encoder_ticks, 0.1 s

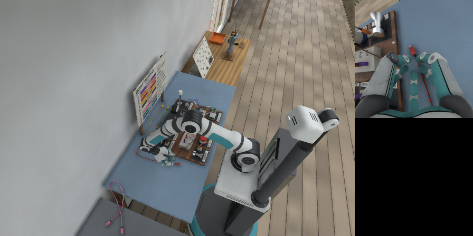R joints -9 59 86 -9 75 -8, 495 29 854, -59 -25 -76, 70 29 -65, 27, tips 0 -21 147, 20 -7 147, 13 17 147, -13 18 146, -20 -7 147. Torso joints 735. Base. Camera 215 752 2196, 22 -62 -76, -93 -37 4
1947,2714,3024,1941,2902,1955,27,0,-21,147,20,-7,147,13,17,147,-13,18,146,-20,-7,147,735,0,0,2048

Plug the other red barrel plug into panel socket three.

1947,2718,3024,1941,2897,1956,27,0,-21,147,21,-7,146,12,17,146,-12,17,146,-21,-7,146,735,0,0,2048
